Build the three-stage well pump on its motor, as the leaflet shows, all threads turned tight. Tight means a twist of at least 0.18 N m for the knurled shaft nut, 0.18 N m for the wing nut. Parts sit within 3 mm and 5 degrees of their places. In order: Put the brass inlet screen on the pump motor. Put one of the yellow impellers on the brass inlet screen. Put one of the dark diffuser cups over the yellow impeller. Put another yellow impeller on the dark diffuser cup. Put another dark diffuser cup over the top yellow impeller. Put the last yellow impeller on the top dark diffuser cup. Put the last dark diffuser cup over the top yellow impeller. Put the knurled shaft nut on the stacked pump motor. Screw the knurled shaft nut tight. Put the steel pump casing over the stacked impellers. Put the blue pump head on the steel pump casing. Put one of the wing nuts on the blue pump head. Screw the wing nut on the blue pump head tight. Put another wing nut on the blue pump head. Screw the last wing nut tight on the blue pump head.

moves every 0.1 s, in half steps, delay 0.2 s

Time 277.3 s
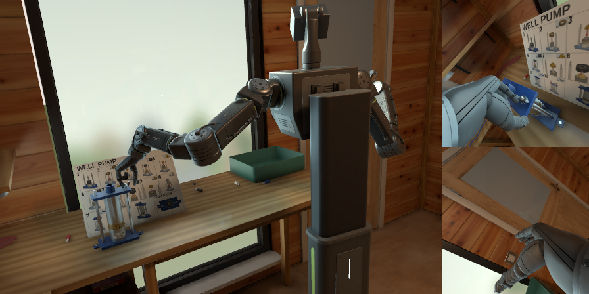C515 R653543683413488549547516587081t513490603i518589604m503590605r489590602l476588586e668600590 L404605551500600500600500507019t513484604i512442605m506463562r492467555l482466549e482562498

L506500525
hold
Li501501500
Li501502500
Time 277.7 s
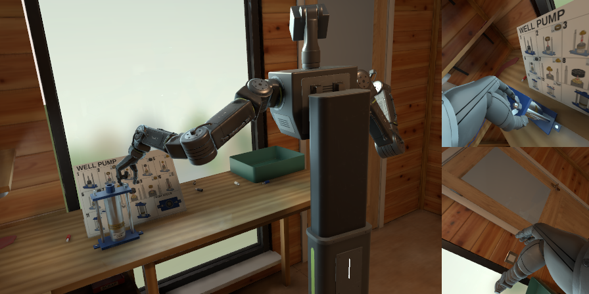C515 R653543683413488549547516587081t513490603i518589604m503590605r489590602l476588586e668600590 L404606555500600500600500507023t513484604i511433606m506463562r492467555l482466549e479561501

Li502503499
Li502504499
L502498501i502505499
L508498508i501505500
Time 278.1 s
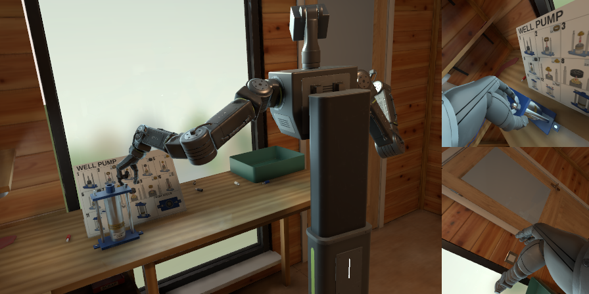C515 R653543683413488549547515587081t513490603i518589604m503590605r489590602l476588586e668600590 L404606555500600500600500507023t513484604i512434605m506463562r492467555l482466549e479561501

L518498514
L526498514i501505500
L533498509
L533498499e515498484
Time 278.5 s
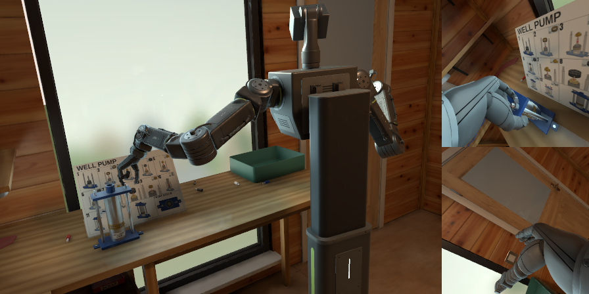C515 R653543683413488549547515587081t513490603i518589604m503590605r489590602l476588586e668600590 L406606557500600501600500507022t513484604i513435605m506463562r492467555l482466549e479562501

L532498488i500506500
L526498478
L520498471
L511498467
